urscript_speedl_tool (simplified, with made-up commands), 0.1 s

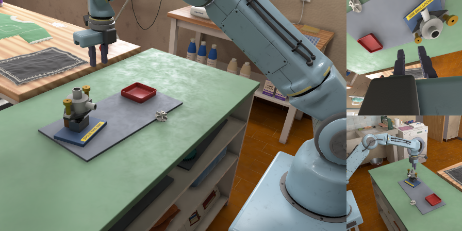R -167 366 880, 0 100 0, -68 0 -74, 27. Base. Camera 586, 4 52 85, 100 -9 0

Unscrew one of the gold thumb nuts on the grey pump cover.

speedl(in_tool([-0.089, 0.070, 0.159, 0.00, 0.00, 0.00]), a=5)
rq_move(160)
set_base([0.000, 0.000, 0.00])
